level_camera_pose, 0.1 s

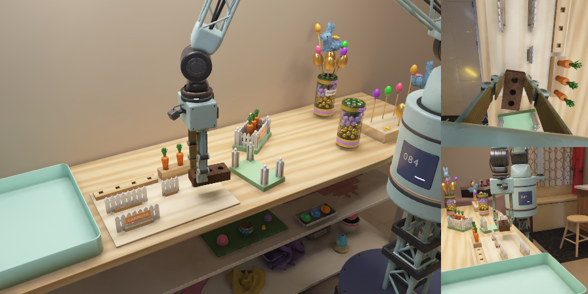R -72 673 1086, -1 100 0, -37 -1 93, 57. Base. Camera 1543, 0 48 88, 100 0 0
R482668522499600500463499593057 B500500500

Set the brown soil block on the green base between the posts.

R487663526500600500479499598052
